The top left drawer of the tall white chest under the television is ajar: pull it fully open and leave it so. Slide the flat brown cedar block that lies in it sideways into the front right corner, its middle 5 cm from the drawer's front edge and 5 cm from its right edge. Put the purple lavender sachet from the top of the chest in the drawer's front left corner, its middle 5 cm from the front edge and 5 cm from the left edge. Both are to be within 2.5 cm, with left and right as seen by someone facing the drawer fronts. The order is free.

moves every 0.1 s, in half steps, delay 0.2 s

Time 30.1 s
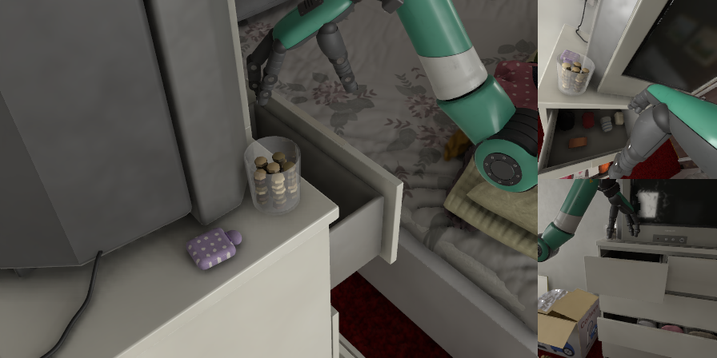C545 R505663462500600500400500494119t521486652i530630654m506630655

hold
R500504504t500506501i500494501m500494500
R498510510500500504500t500511501i500489501m500488500
R499524519501502507500t500507502i500496501m500496500
R500540526504502510500t500518503i500489502m500493501
R503560529507504509500t500503500i500497500m500497500
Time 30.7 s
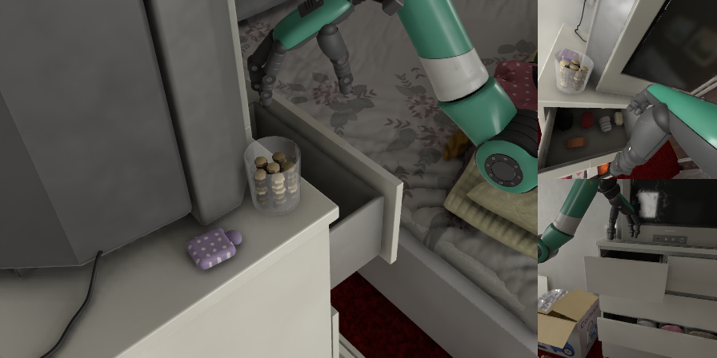C545 R505665464497600501400497494106t521495654i530621655m506622655

R508576527506508507500t500510501i500493501m500495500
R513582521506508502500t501520500i500487501m500492500
R515578511507508499500t500494499i500504499m500500499
R514566503506508496500t500502499i500499499m500497499
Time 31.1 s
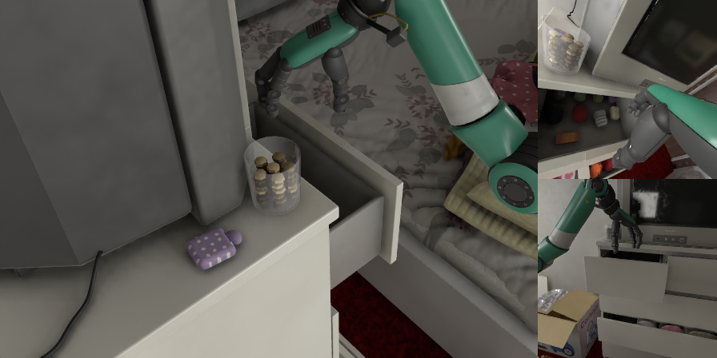C545 R506681470493600505400493498083t522510656i530611657m506616655

R511556500t500485498i500509498m500504500
R506542500503502499500
R503530499503502499500
R501516498
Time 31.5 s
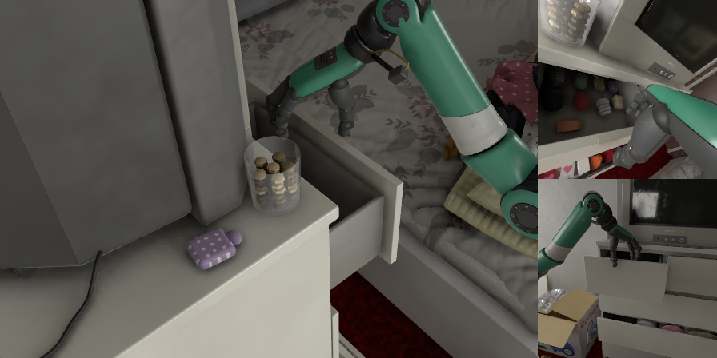C545 R509693471495599508400494502095t522501654i530617655m506617655

R500508500
hold
hold
R502498501
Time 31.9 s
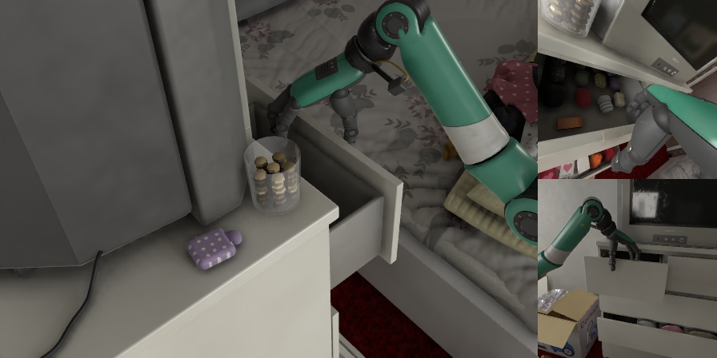C545 R509696471495599509400495503099t522498654i530618655m506618655

R508498507
R516498513
R525500519
R531500524
R541500532
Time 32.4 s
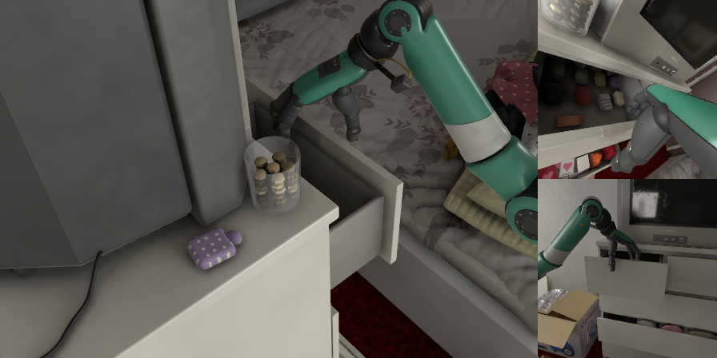C545 R511695473495599509400495503099t522498654i530618655m506618655

R551500540
R560498553m497493500
R565498557m497490501
R566500555m496489501
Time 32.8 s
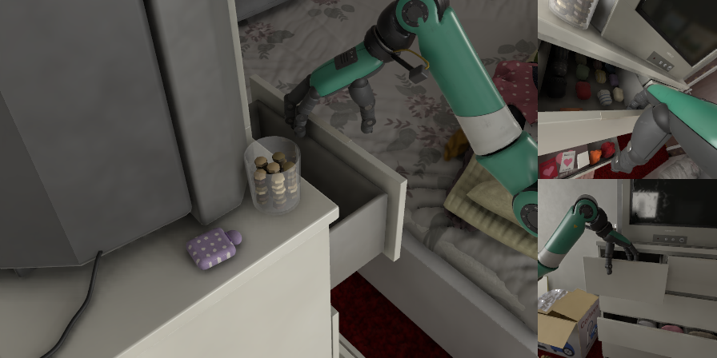C545 R520696479495599509400494501103t522498654i530618655m509626654

R566500555m496488500
R566500555m495487500
R568498556m495487500
R568498556m495487500
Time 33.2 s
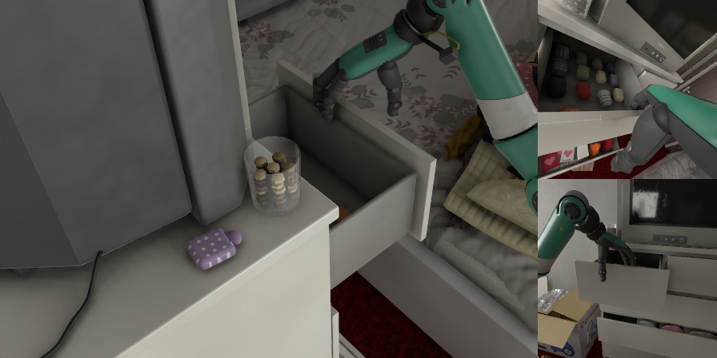C545 R533696490494599509400494501102t522498654i530618655m508623654

R565498553
R553498544m497488500
R542498535
R534498527
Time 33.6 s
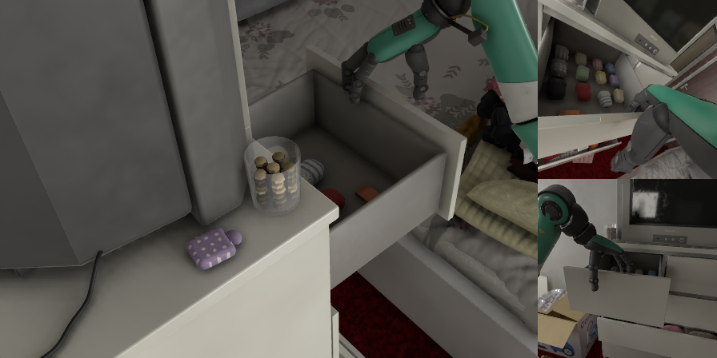C545 R546696500495599509400494501099t522498654i530618655m505619654

R531498526m499491499
R526498521
R521498517m499492499
R518498514
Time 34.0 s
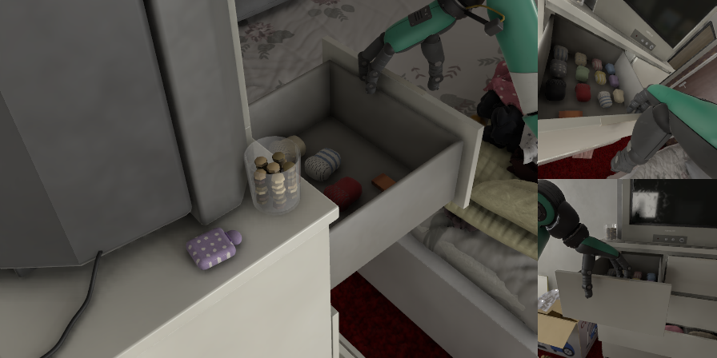C545 R553696505495599509400495501099t522498654i530618655m505618654

R513498512m497487500
Rm496484500
Rm496483500
R508498507t500501500i500498500m497492501
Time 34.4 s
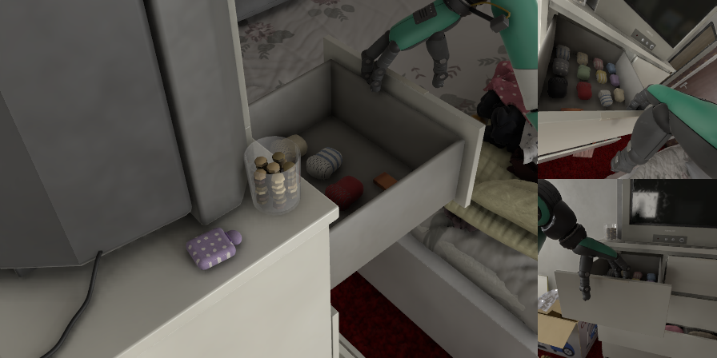C545 R554696506495600508400495499102t522498654i530618655m507624654

R499494502t500506500i500492500m498497501
R487484495500510500500t500510500i500490500m498498501
R473462482501514503500t500501500i500500501m498497500
R460440471500516504500t500510501i500497501m499494500
R454426464500522504500t501527499i500483500m500485500
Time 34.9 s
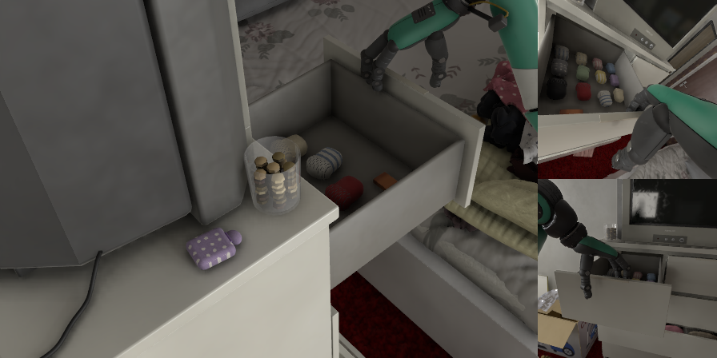C545 R552693505495600509400495503090t522505654i530610655m506622655

R453422461498528504500t500498499i500503499m500498500
R461440458498532504500t499494499i500504499m500498500
R472466458497534503500i500505499m500495500
R483504458495536502500
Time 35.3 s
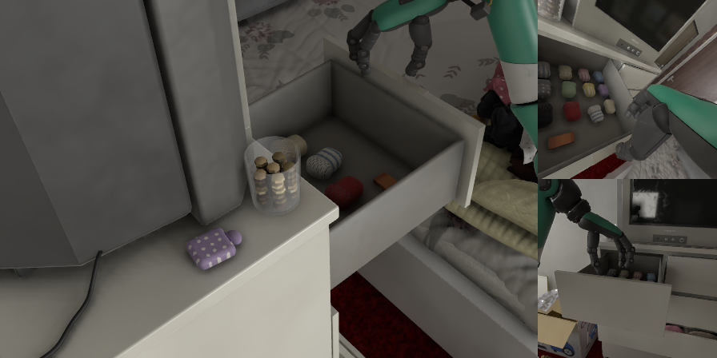C545 R543678497494599509403492521075t522515654i530607655m506614655

R489534459496536500500
R495560459494534498500
R501576460495534496500
R506586459495534496500
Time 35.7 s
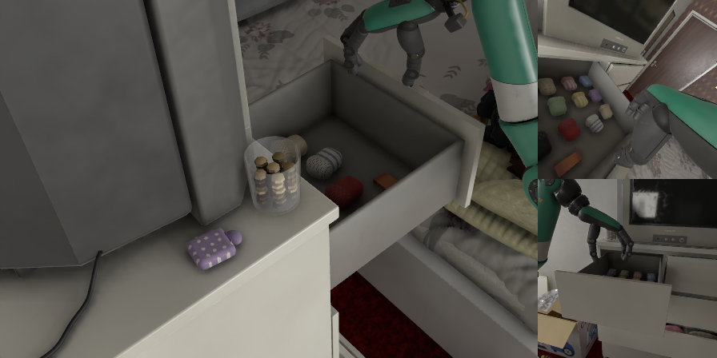C545 R539680488495600507412492547078t521509654i530607655m506607655

R509594458495534496500
R509600463496530494500
R507600466496524494500
R506594474496518494500
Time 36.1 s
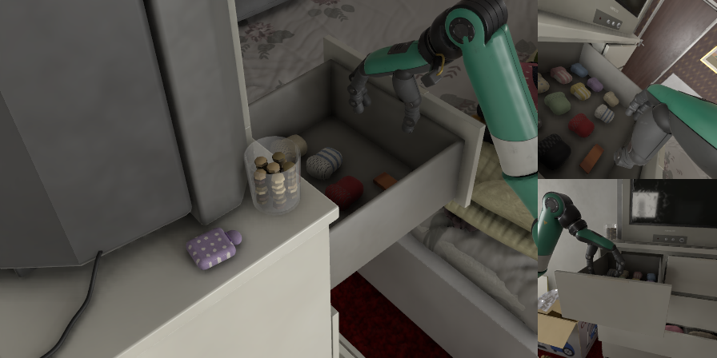C545 R541700479499600504427497568078t521509654i530607655m506607655

R504582480498512495500
R502560490499508497500
R500538496
R501518498
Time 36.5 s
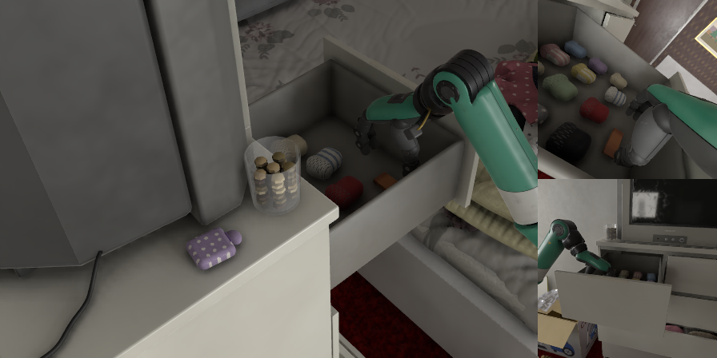C545 R542719474504600502436501577078t521509654i530607655m506607655

hold
hold
hold
R502508501
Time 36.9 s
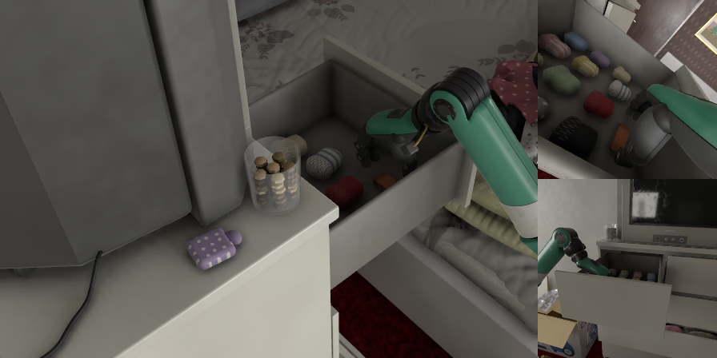C545 R542723474504600501437501578078t521509654i530607655m506607655

R501518503
R501528503
R500530506
R491520516500502500500
R483508525
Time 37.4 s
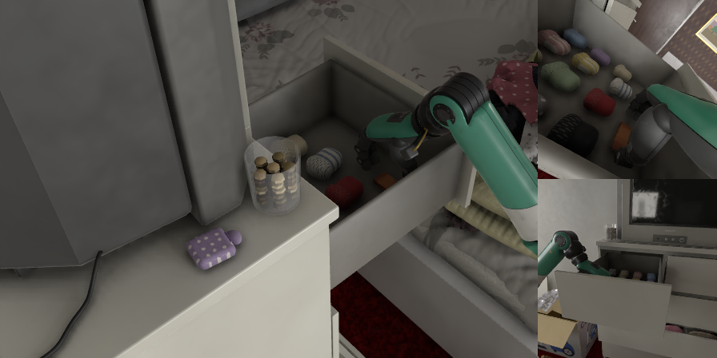C545 R542728474504600501437501578078t521509654i530607655m506607655

R478500532503504499500
R477500536503506499500
R477500536502506501500
R479500537502506501500
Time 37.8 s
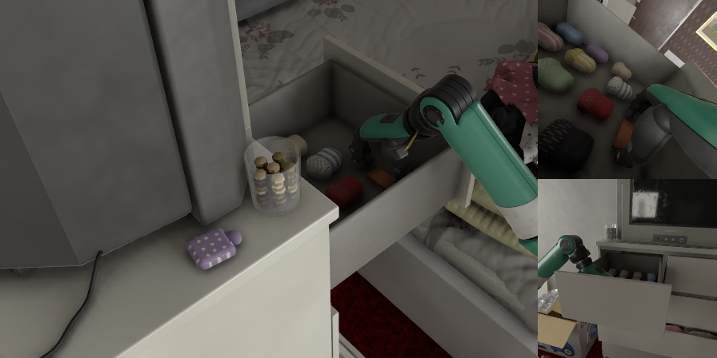C545 R539729480505600502439501579078t521509654i530607655m506607655

R476498538502506501500
R476500538502506501500
R476498538504506502500
R477500534504506502500
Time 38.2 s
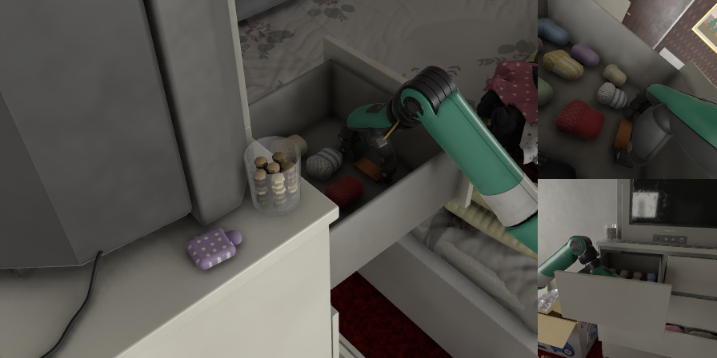C545 R533729488505600502443501582078t521509654i530607655m506607655

R482500527502504501500
R488498519502502501500
R494498510502502501500
R498500504
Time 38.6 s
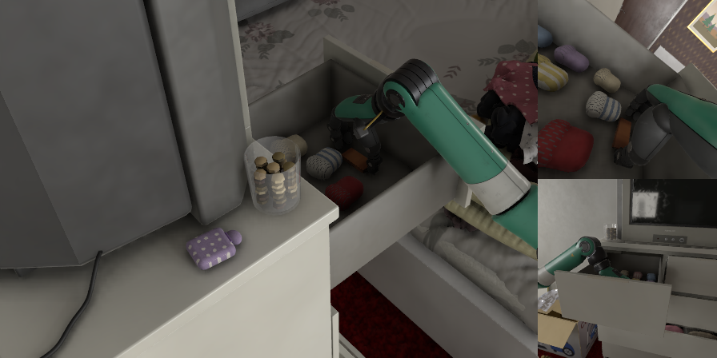C545 R529729495505600503446500584078t521509654i530607655m506607655

hold
hold
R501490498
R504480495
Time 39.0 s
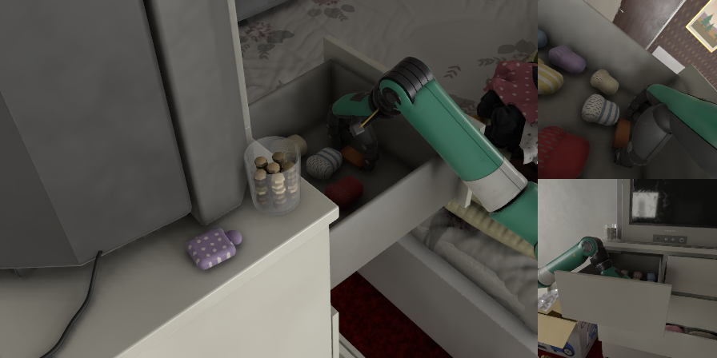C545 R529729496504600504446499584078t521509654i530607655m506607655

R511474483500498500500
R521476470498494499500
R532486453496492498500
R541496441496490498500
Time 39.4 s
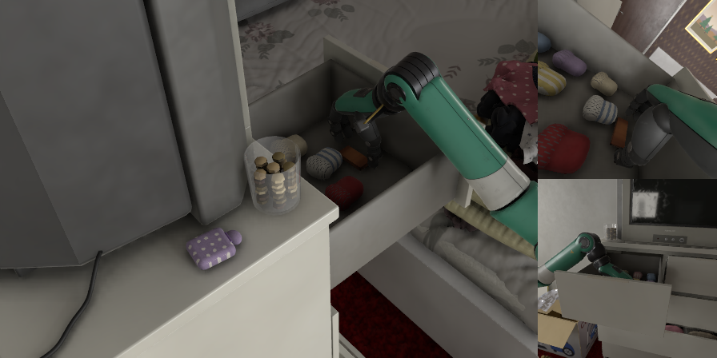C545 R531725493504600504445499583078t521509654i530607655m506607655

R543500438496488500500
R540502441494490500500
R529512456494494498500
R518522473496496498500
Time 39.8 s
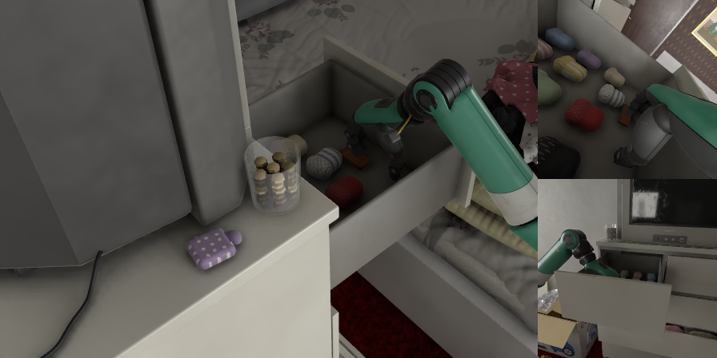C545 R540724480504600501438501579078t521509654i530607655m506607655

R506526492
R493520506
R482512518500504500500
R476504527501508503500
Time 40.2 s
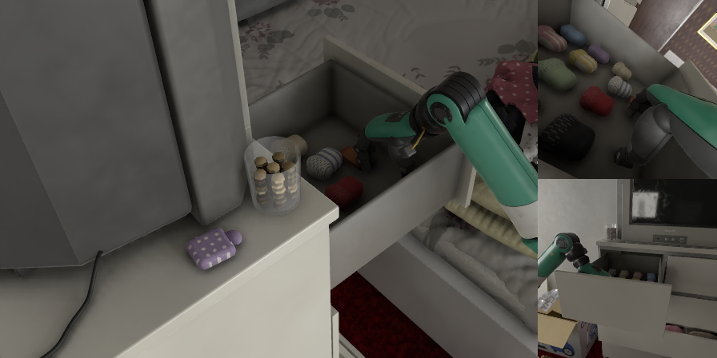C545 R542729477504600500437503578078t521509654i530607655m506607655

R474502532501506503500
R473500534501504503500
R474500537501504503500
R474500537503504503500
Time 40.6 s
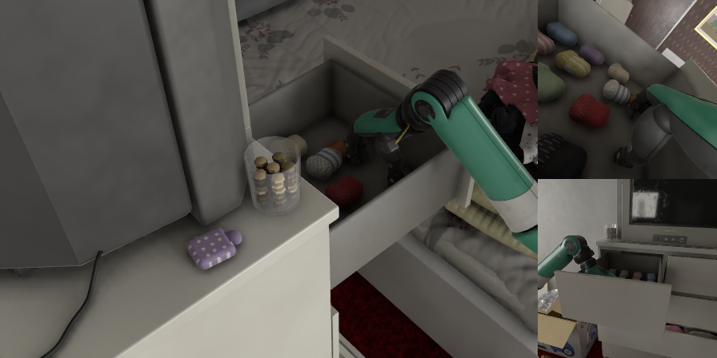C545 R536730484503600500441502580077t521509654i530607655m506607655

R476500533504504502500
R475500529503508499500
R478498523503508499500
R485500515502506501500
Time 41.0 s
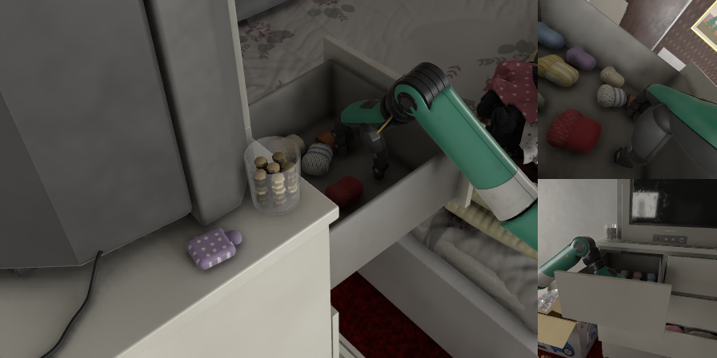C545 R530730491503600501444501583077t521509654i530607655m506607655

R493500508
hold
hold
hold
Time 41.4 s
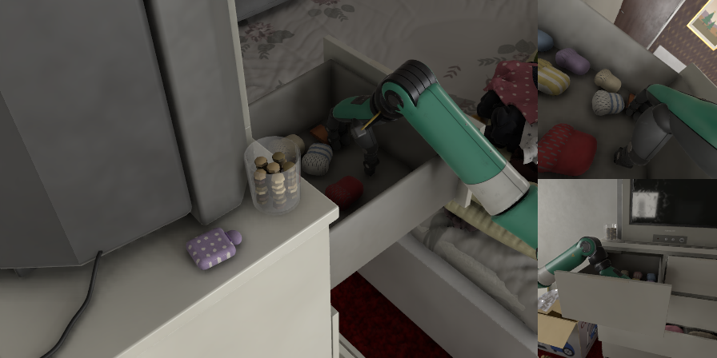C545 R528730493503600502446500584077t521509654i530607655m506607655

R507488499t500494500i500506500m500506500
R514472497503500499500t500489500i500510500m500510500
R524450495507500499500i500509500m500509500
R528430490509498499500
R524418473510492502500
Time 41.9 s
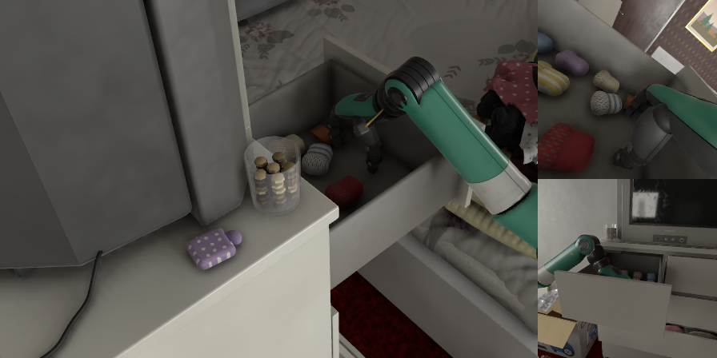C545 R530726493503600503446499584093t521501654i530615655m506615655

R515414452511486505500
R506418433508480506500
R499424424506476507500
R495432418506474507500
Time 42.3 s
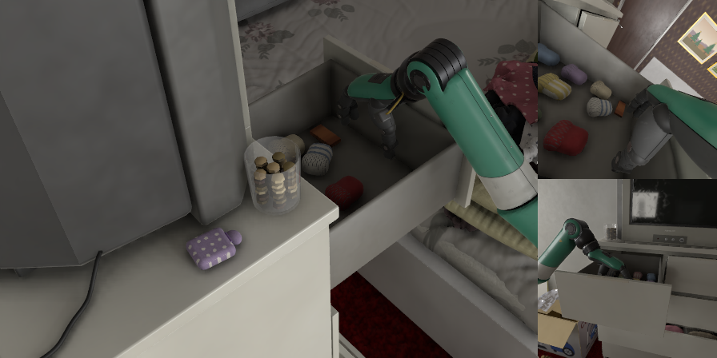C545 R535708486499599512440490579099t521498654i530617655m506617655

R492434415505472509500
R490438414503470508500
R491442412504470506500
R490446407504472506500
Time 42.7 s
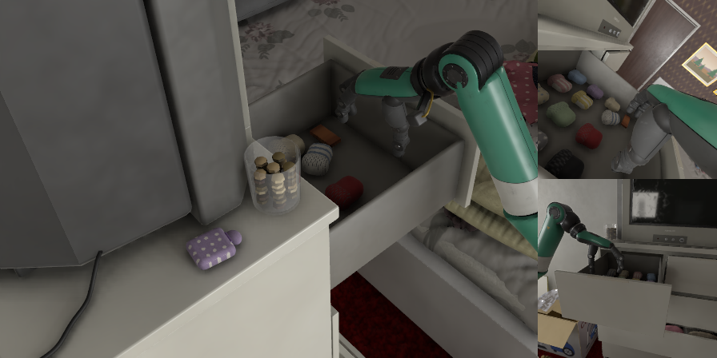C545 R533692468490598516426481565099t521498654i530617655m506617655

R487448404505470509500
R487452404505470509500
R490458403506470507500
R490464399508470507500
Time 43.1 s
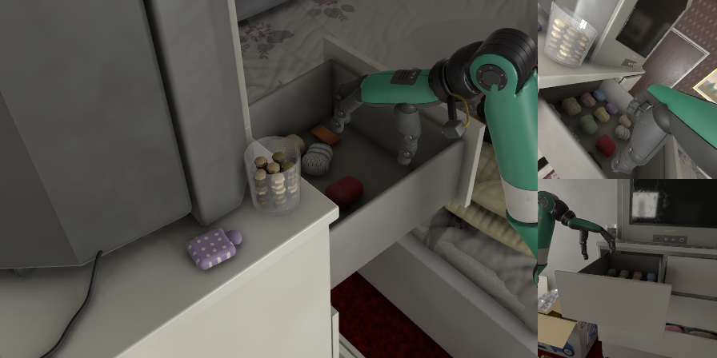C545 R531681448480596518415474546099t521498654i530617655m506617655

R489470396508468507500
R487480395508468506500
R482488395508468506500
R472492395508468501500
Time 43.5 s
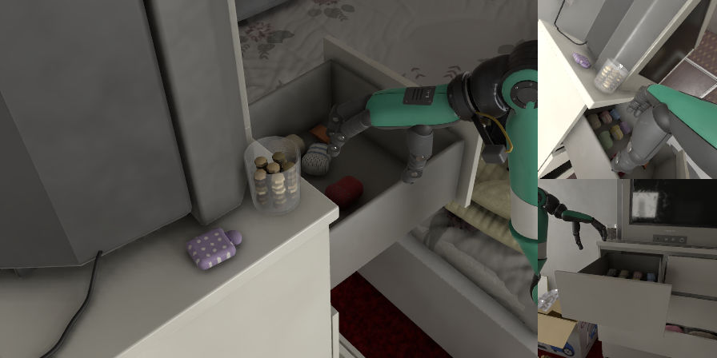C545 R528673426470594519409466524099t521498654i530617655m506617655

R461494400507466499500
R443494412507466494500
R426494427507466488500
R411490442506468485500
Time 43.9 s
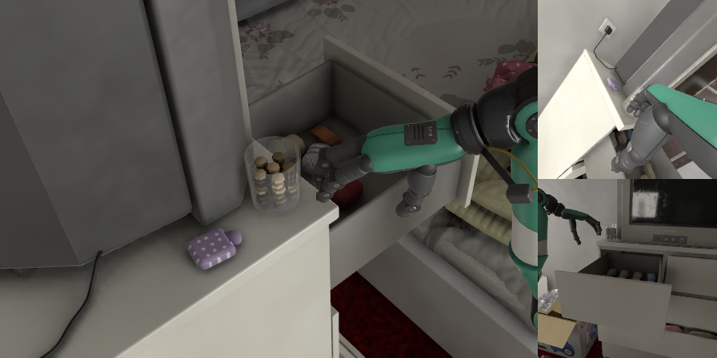C545 R521671403466592518406465499099t521498654i530617655m506617655

R403486456505468483500
R396484468502470479500
R392484478500472478500
R398482486501474481500
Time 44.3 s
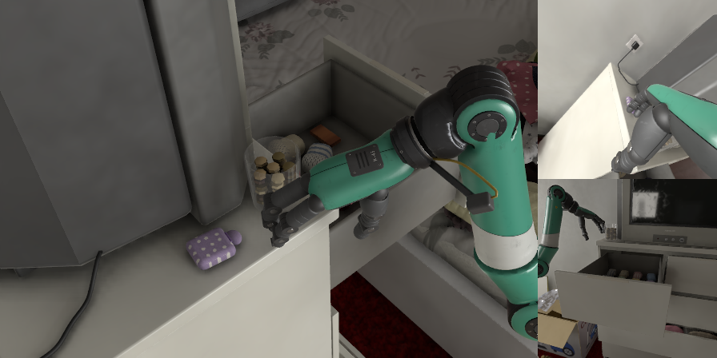C545 R502669391474595516406479475099t521498654i530617655m506617655

R405484494501476483500
R418486499500480485500
R431490504499484487500
R449492507499488491500
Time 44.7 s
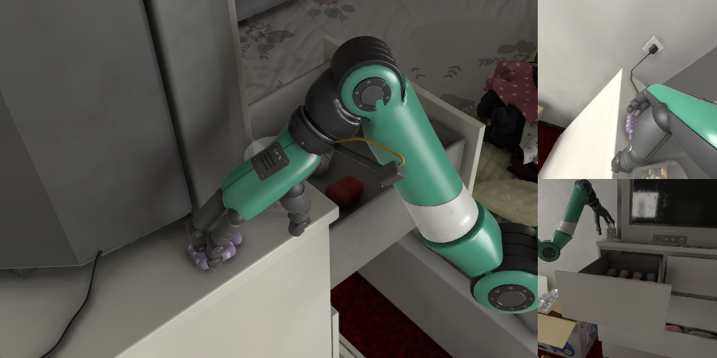C545 R481666388488598513410494457099t521498654i530617655m506617655

R467494508500494496500
R485498505500498500500
R495500502
hold
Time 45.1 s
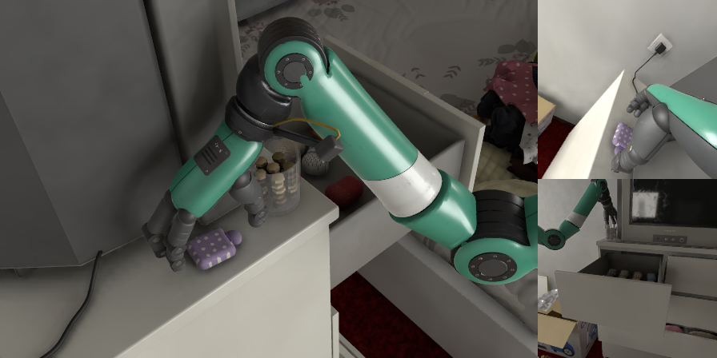C545 R472665389494599512413501451099t521498654i530617655m506617655

hold
R500508500500502500500
R500516500500504500500
R500524500500504500500
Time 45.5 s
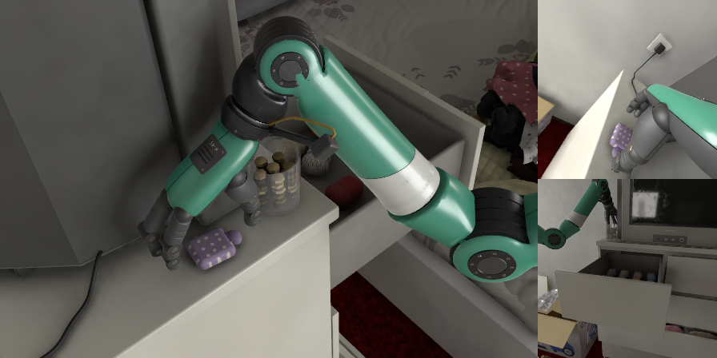C545 R471665390493599512413500451099t521498654i530617655m506617655

R500528500500504500500
R500526500
R500520500
R500510500
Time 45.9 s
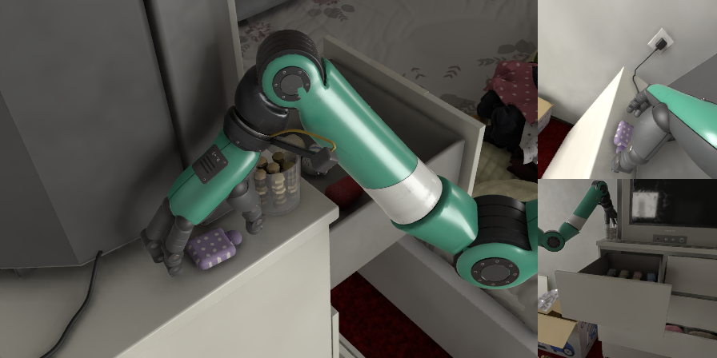C545 R471671390494599512412500453099t521498654i530617655m506617655

hold
hold
hold
Rt500504500i500496500m500495500
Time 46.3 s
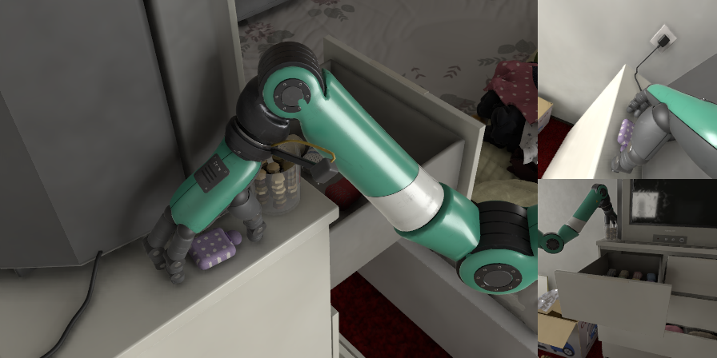C545 R471673390494599512412500453099t521498654i530617655m506617655

hold
Ri500496500m500495500
Rt500503500i500496500m500495500
Rt500503500i500496500m500495500
Rt500503500i500496500m500495500
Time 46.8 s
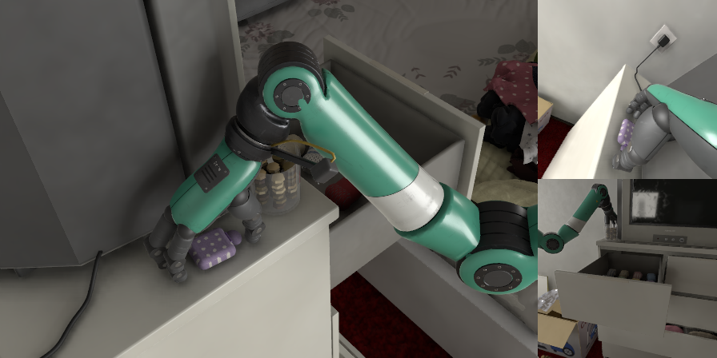C545 R471673390494599512412500453089t521503654i530612655m506611655

Rt500503500i500495500m500495500
Rt500498500i500495500m500501500
Ri500495500m500501500
Rt500501500i501500500m500499500
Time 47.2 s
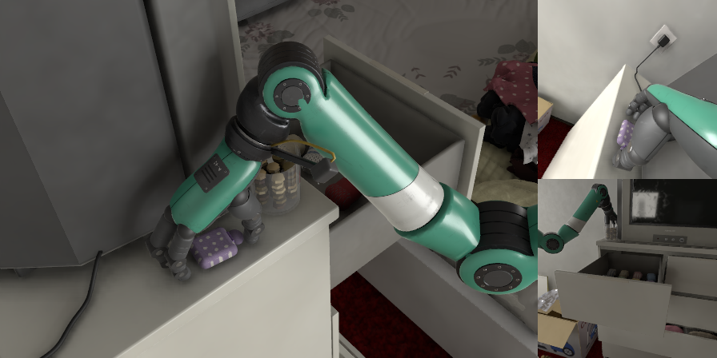C545 R471673390494599512412500453083t522504654i530607655m506608655

Rt500507500i500499500m500497499
Rt500509500i500498500m500496499
R500496500
R501490498t500507500i500495500m500496500
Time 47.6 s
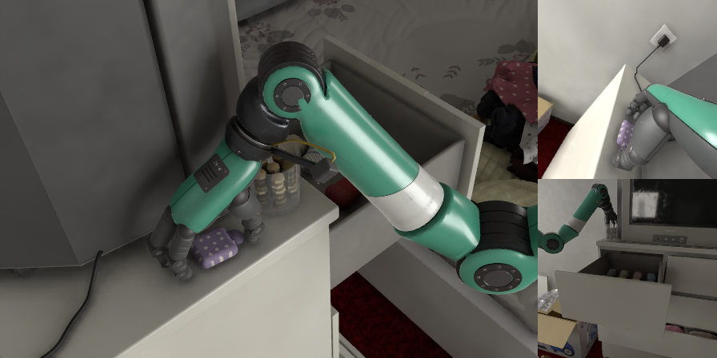C545 R471672390494599512412500453081t522505653i530606655m506607654

R502478496502500501500
R504464495i500495500m500496500
R504462495502500501500
R503474497502500501500
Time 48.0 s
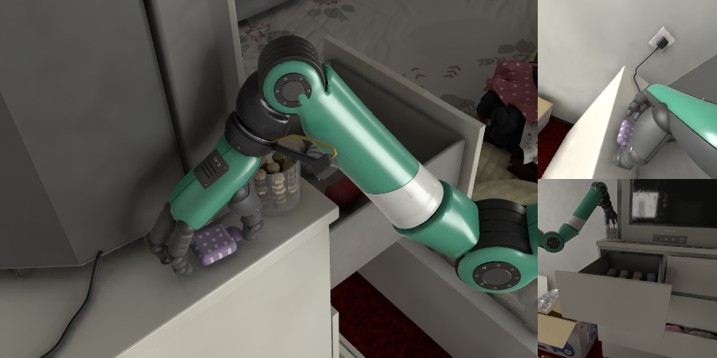C545 R472668389493599513412500453078t522506653i530605655m506606654

R502486496t500507500i500495500m500496500
R501492498
hold
hold
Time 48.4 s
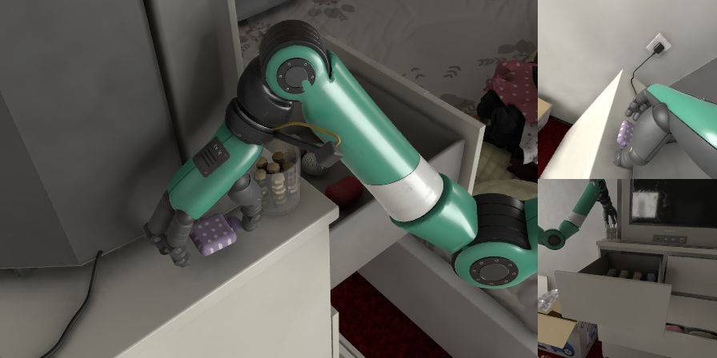C545 R472664388493599514412500453076t522507653i530603655m506605655

R512500498498502504500
R526502495500504506500t500508500i500495500m500496500
R548502494497506512500
R570502492495512517500
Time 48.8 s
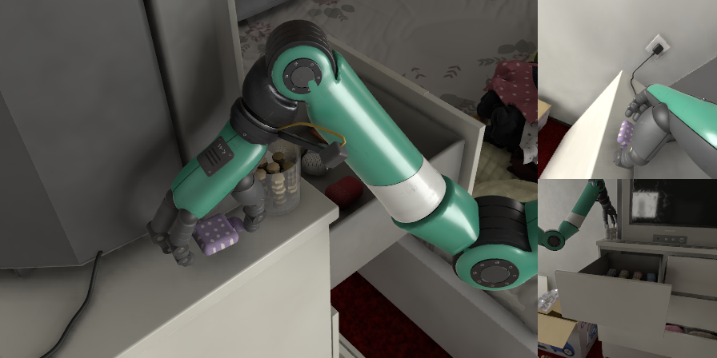C545 R475664388490599514411498455075t522508653i530603655m506604655

R590504498495518522500
R598506503493522523500
R599508512492524520500
R595508522490526520500
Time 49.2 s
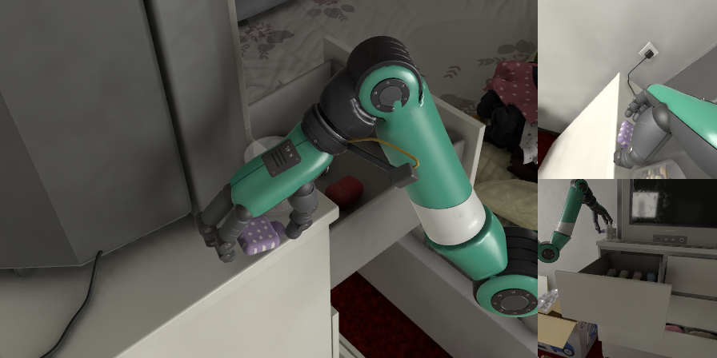C545 R492665387475596512408480466073t522509653i530602655m506603655

R588510534489528517500
R582512549488528513500
R569514563489530506500
R558514576488534502500
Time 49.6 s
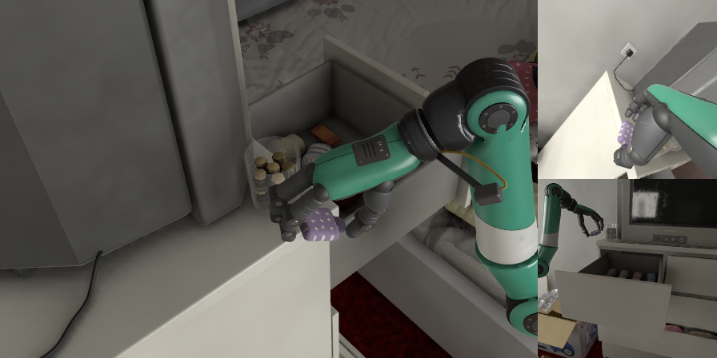C545 R511667394464593510407465488073t522509653i530602655m506603655

R545516585489534500500
R535520594491534496500t500508500i499495499m500496499
R526522599490534494500
R520524599490534492500
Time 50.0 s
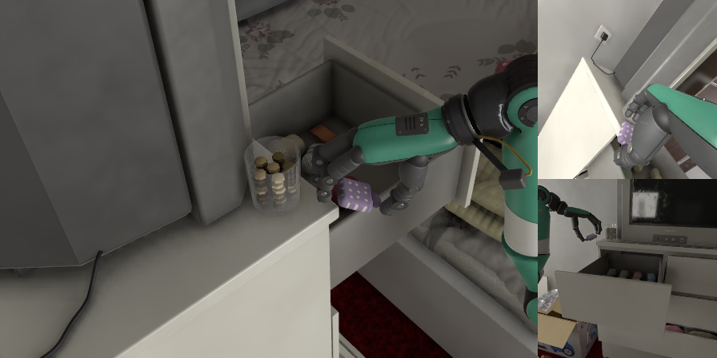C545 R522670413465593511408464514072t522509653i530601655m506602655

R515528595491534490500
R512532591491534490500
R511538589491534490500
R509542584492534488500
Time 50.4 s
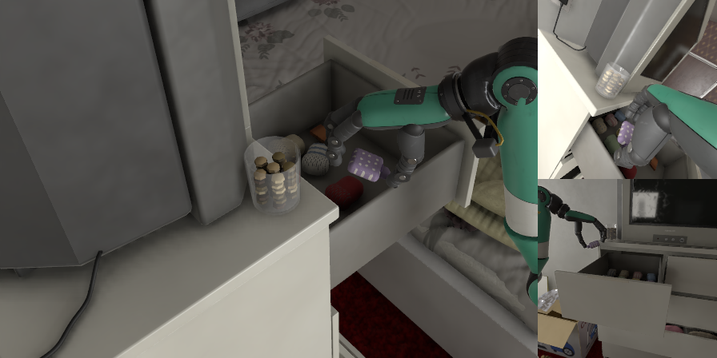C545 R526677434474596511413472540071t522510653i529600654m505602654

R505544582492532488500
R503546583490532487500
R502548585491532485500
R501546582491530485500
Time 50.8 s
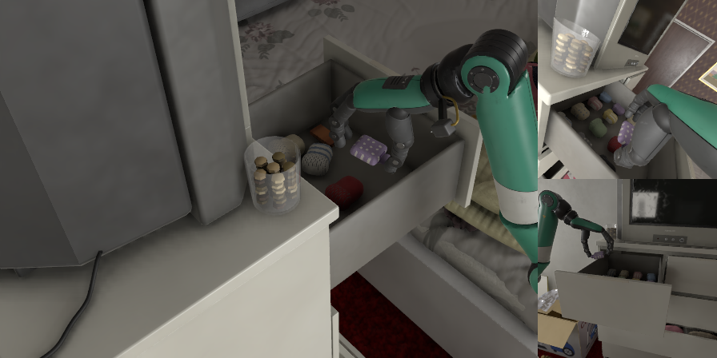C545 R528686452485599507423484562071t522510653i529600654m505602654

R505546578491530485500
R508548570491532485500
R513552557493532484500
R519552544497532486500
